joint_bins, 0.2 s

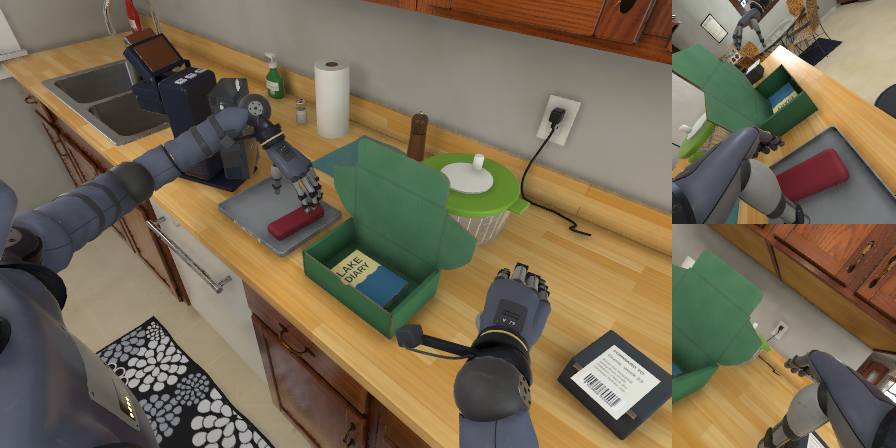R joints 53 67 -45 117 44 -41 39, 604 -249 179, 54 19 -82, 77 27 58, 96, tips 15 -12 123, 21 106 124, 4 106 125, -13 107 122, -28 104 102. L joints 68 43 -46 67 98 -91 -65, 607 284 87, 4 -1 -100, -13 99 -2, 96, tips 15 10 123, 21 -101 125, 4 -103 125, -12 -103 121, -28 -99 105. Torso joints 686. Base. Camera 175 -376 685, 49 57 -66, 75 -66 -1

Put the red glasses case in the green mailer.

128 128 128 129 128 128 128 255 128 128 128 128 128 128 128 128 128 128 128 128 128 128 128 124 123 126 116 129 123 104 204 128 125 128 128 132 128 128 132 128 128 133 128 128 125 127 128 128 128 128
